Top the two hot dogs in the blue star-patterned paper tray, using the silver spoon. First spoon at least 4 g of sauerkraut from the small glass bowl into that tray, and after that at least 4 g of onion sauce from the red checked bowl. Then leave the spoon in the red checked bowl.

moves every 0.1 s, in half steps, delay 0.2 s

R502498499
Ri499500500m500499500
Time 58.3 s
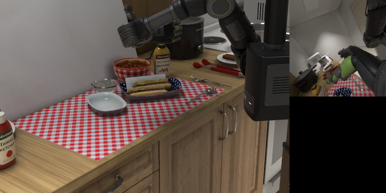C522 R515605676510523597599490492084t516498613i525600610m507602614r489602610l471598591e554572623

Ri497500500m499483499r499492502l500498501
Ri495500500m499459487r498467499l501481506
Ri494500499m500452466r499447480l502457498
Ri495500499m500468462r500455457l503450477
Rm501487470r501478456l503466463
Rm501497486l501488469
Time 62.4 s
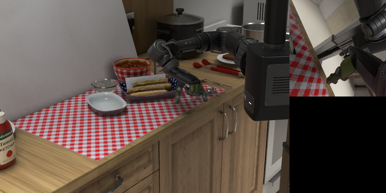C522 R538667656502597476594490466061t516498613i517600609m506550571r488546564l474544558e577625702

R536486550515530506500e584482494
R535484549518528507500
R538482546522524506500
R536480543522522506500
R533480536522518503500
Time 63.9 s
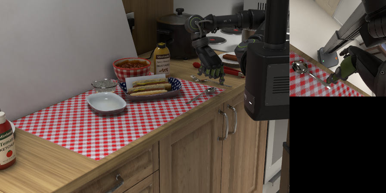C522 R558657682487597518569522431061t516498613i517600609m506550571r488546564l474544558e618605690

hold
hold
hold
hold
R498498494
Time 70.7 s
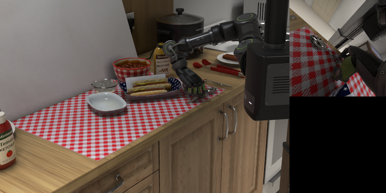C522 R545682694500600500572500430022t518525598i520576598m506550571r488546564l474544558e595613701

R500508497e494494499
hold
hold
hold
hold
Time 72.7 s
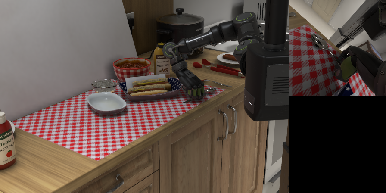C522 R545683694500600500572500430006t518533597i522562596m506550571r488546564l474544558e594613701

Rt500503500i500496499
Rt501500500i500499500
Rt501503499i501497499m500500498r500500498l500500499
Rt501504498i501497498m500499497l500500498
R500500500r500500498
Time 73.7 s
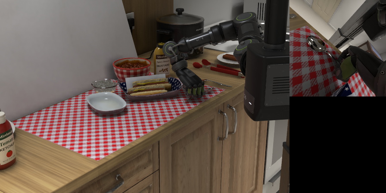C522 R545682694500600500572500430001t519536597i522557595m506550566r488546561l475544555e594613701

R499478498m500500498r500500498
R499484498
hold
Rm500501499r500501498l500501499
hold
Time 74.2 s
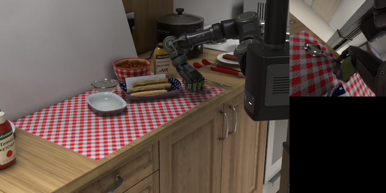C522 R545677694500600500572500430001t518536597i522557595m506550564r488546558l475544553e596612701

hold
hold
hold
R500498497t502506498i501496498
R500496497t503513493i502491494m500499501r500500501
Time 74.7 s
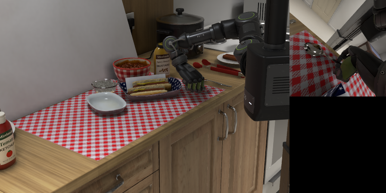C522 R545677694500600500572500430001t518536597i522557595m506551563r488547557l475545552e596612701

R499492498t504519487i503486490
R499488498t504519487i503486489m500500499r500500499
R499486498t504519487i503485488l500501499
R500488497
R500492497m500500499r500501499
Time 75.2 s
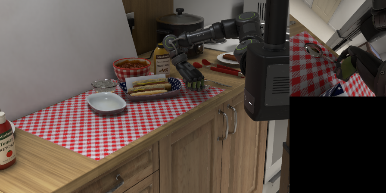C522 R544675694500600500572500430000t518540596i523555595m506550563r488547557l475545552e596612701

hold
hold
hold
hold
hold
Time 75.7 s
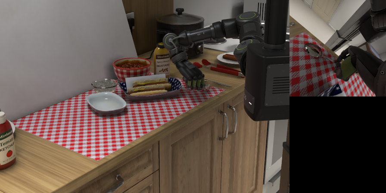C522 R545674694500600500572500430000t518540596i523555595m507550561r488548556l474546551e596612701

R492460499505504506500
R483424498508506514500
R470408498510510520500e514488495
R459414496510512520500
R438424498512514521500
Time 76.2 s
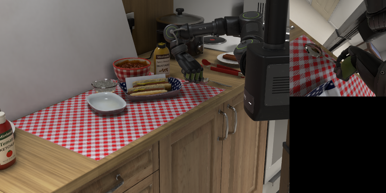C522 R542664694494600504569507428000t518540596i523555595m507550561r488548556l474546551e598611700

R419434497511514527500
R403448499509514528500
R396458500509514528500
R393468499507514525500
R390472499505514526500
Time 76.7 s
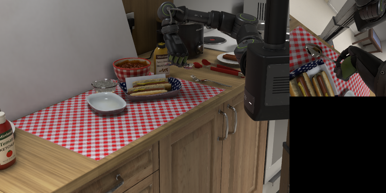C522 R523647695473595515556528422000t518540596i523555595m507550561r488548556l474546551e592614702

R388476499504514525500
R388478499502514526500e419522487
R388480499501514527500
R389478500498514530500
R389480500495514529500
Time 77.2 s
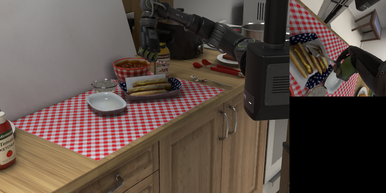C522 R494641695456587521539540417000t518540596i523555595m507550561r488548556l474546551e571621701

R387482501493514531500
R387484501490514533500
R389486500489514534500
R392488500487514535500
R391490503485514537500
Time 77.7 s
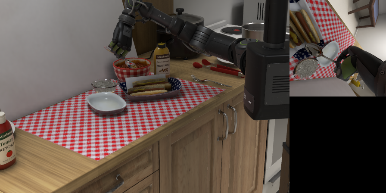C522 R465636696438576521518540410000t518540596i523555595m507550561r488548556l474546551e553623694

R394492504483512536500
R403494502483510533500e449466451
R436498502489506521500t505518487i504485487r500500499
R476494506499506511500
hold
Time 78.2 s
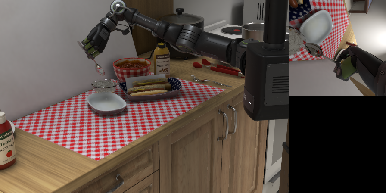C522 R438635696422560518499527404000t518540596i523555595m507550561r488548556l474546551e539619683

hold
R502498499
hold
hold
R516494508490496513500
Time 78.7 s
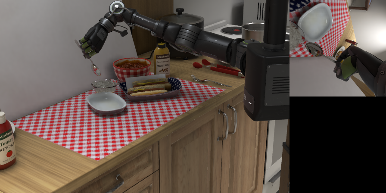C522 R437634697421558519497527404000t518540596i523555595m507550561r488548555l474546551e538617681

R529492518481492525500
R538498529476492531500
R537504525476490531500e558526549
R533518517479492529500e556518543
R530532512484494525500
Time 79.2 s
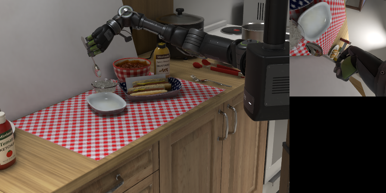C522 R441634701411546509498514401000t518540596i523555595m507550561r488548555l474546551e545624689

R522542506492496519500
R513540500499498511500
R505534496
R502528496
R501524494502500499500
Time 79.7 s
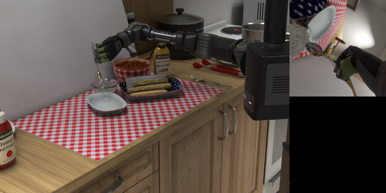C522 R446642703405531502500505400000t518540596i523555595m507550561r488548555l474546551e557629696

R501524494505500496500
R499522493511500494500
R496522488517498489500
R493522485525498486500
R492524483528500484500
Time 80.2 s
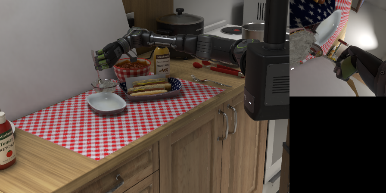C522 R446649702406533503500511401000t518540596i523555595m507550561r488548555l474546551e558630696

R494522482531500484500
R494520482532500483500
R495520486532500483500
R496520488531500481500
R497522490531498481500
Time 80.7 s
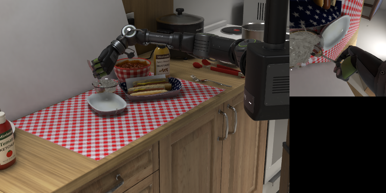C522 R444655698411544513504535407000t518540596i523555595m507550561r488548555l474546551e555628695

R497522490532498483500
R497522492532500483500
R497520492531500484500
R498518491531500481500
R498516491531500481500
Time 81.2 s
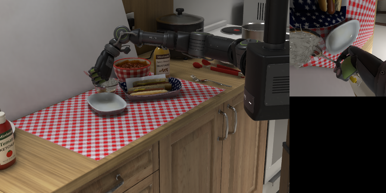C522 R443661697419553526512559420000t518540596i523555595m507550561r488548555l474546551e550626692

R495510491530500480500
R496508488528500481500
R496506488529498482500
R499506488532498483500
R499504488532500483500
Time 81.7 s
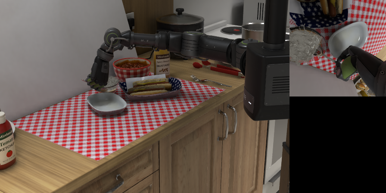C522 R442665695428557540524574438000t518540596i523555595m507550561r488548555l474546551e542624686

R499504488534500481500
R500504490534500481500
R502502493535498480500
R504496495534498481500
R504486495532500483500
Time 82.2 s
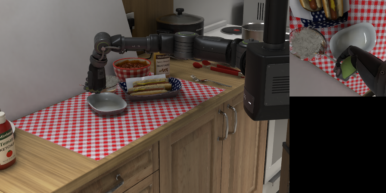C522 R441667694437554555538584461000t519540597i523555595m507550561r488548555l474546551e534622677

R502476493529500485500
R501472494525500486500
R502478496515500491500
R503490498
hold
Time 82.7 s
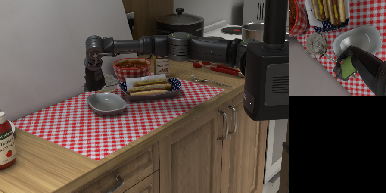C522 R441662693443547567550585483000t519540596i523555595m507550561r488548555l474546551e528621666

hold
hold
hold
hold
R506496498
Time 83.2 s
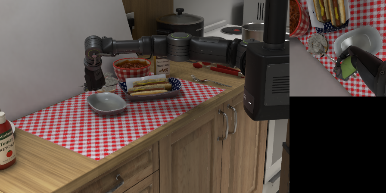C522 R442662693444547568551584484000t519540596i523555595m507550561r488548555l474546551e527620664

hold
hold
hold
hold
hold
